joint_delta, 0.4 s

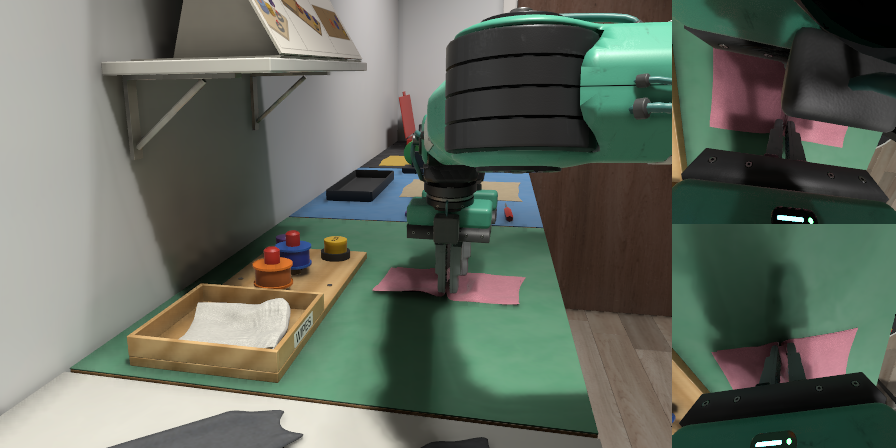R joints 86 45 -96 112 -94 77 160, 532 -168 15, 1 11 -99, -100 5 0, 11. L joints 91 10 -101 93 91 -74 -11, 539 -80 19, 0 -10 -99, -100 5 0, 5. Torso joints 513. Base. Camera 490 748 313, 24 -94 -24, -97 -24 -2

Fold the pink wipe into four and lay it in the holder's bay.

R499498501492501500495494 L498500498500498502500499 B500500500
